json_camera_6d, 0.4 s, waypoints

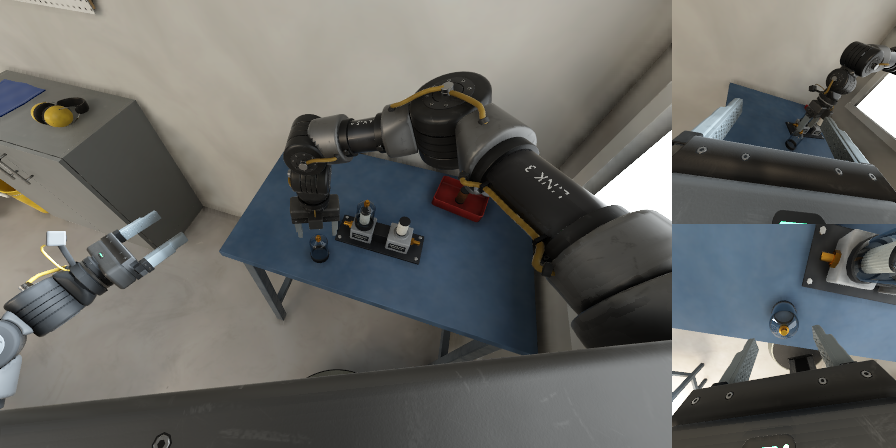R -48 19 739, 0 56 83, 100 -6 4, 76. L -340 8 565, 63 -60 49, 76 36 -54, 110. Camera 756, 0 -56 -83
{"right": {"position": [-0.048, 0.019, 0.739], "rotation": [-0.076, -0.828, 0.556, 0.997, -0.064, 0.042], "gripper": 0.076}, "left": {"position": [-0.340, 0.008, 0.565], "rotation": [-0.147, -0.711, -0.688, 0.763, 0.361, -0.537], "gripper": 0.110}}

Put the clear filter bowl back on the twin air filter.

{"right": {"position": [-0.049, 0.066, 0.810], "rotation": [-0.298, -0.792, 0.532, 0.955, -0.249, 0.164], "gripper": 0.076}, "left": {"position": [-0.340, 0.008, 0.565], "rotation": [-0.147, -0.711, -0.688, 0.763, 0.361, -0.536], "gripper": 0.110}}
